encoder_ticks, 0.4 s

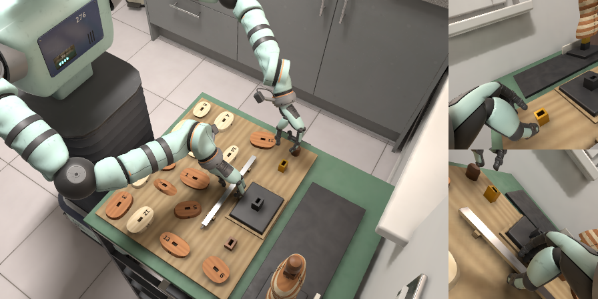R joints 69 21 -69 78 53 -86 101, 568 9 32, 0 0 -100, 100 1 0, 32, tips 13 17 104, 18 62 105, 3 61 105. L joints 65 54 -66 79 78 -38 62, 637 181 83, 0 -46 -89, -100 0 0, 17, tips 13 -19 104, 13 -60 105, 5 -36 62. Torso joints 227. Base. Camera 856 -448 983, -32 48 -82, 83 55 -1
2830,2288,1261,2939,2646,1069,3195,32,13,17,104,18,62,105,3,61,105,2782,2663,1299,2949,2936,1620,2756,17,13,-19,104,13,-60,105,5,-36,62,227,0,0,2048

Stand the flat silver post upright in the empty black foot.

2829,2288,1260,2939,2645,1071,3194,24,13,22,104,18,58,105,3,56,105,2782,2663,1299,2948,2936,1620,2756,17,12,-19,104,13,-60,105,5,-36,62,227,0,0,2048
